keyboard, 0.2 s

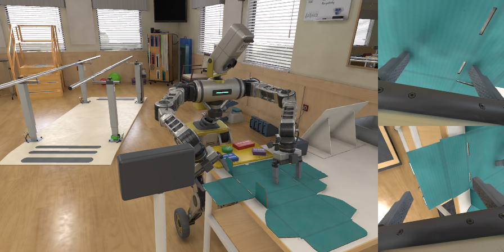R 102 528 844, 48 85 20, 79 -52 33, 110. L 425 583 935, 8 98 -19, 92 0 39, 110. Base. Camera 1399, 0 35 94, 100 -1 0

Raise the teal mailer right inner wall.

R> a1
